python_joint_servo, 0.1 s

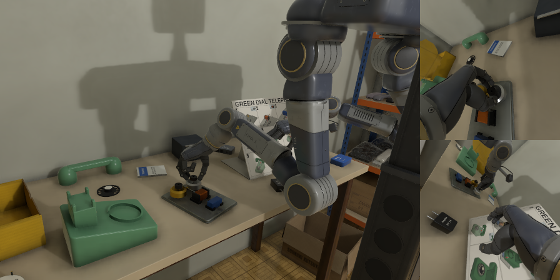R joints -51 -26 31 124 45 -54 -52, 330 -41 113, 30 20 -93, 36 88 30, 63, tips 14 7 125, 24 85 125, 6 86 126, -9 40 66, -21 39 59. L joints -1 -8 2 113 -23 -76 40, 399 276 55, 0 0 -100, -76 -65 0, 28, tips 15 -25 124, 23 -68 125, 6 -68 125, -10 -41 66, -21 -39 60. Torso joints 641. Base. Camera -301 748 489, 75 -57 -34, -59 -81 5
right.servo_j([-0.895, -0.458, 0.538, 2.164, 0.788, -0.936, -0.908])
right.gripper.move(0.063)
right.move_thumb(0.014, 0.007, 0.125)
right.move_index(0.024, 0.085, 0.125)
right.move_middle(0.006, 0.086, 0.126)
right.move_ring(-0.009, 0.040, 0.066)
right.move_little(-0.021, 0.039, 0.059)
left.servo_j([-0.017, -0.148, 0.027, 1.972, -0.409, -1.320, 0.703])
left.gripper.move(0.028)
left.move_thumb(0.015, -0.025, 0.124)
left.move_index(0.023, -0.068, 0.125)
left.move_middle(0.006, -0.068, 0.125)
left.move_ring(-0.010, -0.041, 0.066)
left.move_little(-0.021, -0.039, 0.060)
torso.move(0.641)
base.move(0.000, 0.000, 0.000)

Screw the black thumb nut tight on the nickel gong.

right.servo_j([-0.896, -0.457, 0.539, 2.163, 0.788, -0.937, -0.908])
right.move_thumb(0.015, 0.007, 0.125)
right.move_index(0.024, 0.086, 0.125)
right.move_ring(-0.010, 0.040, 0.066)
right.move_little(-0.021, 0.040, 0.060)
left.servo_j([-0.031, -0.104, -0.019, 1.939, -0.510, -1.428, 0.895])
left.move_thumb(0.015, -0.026, 0.124)
left.move_middle(0.006, -0.068, 0.126)
left.move_ring(-0.010, -0.041, 0.065)
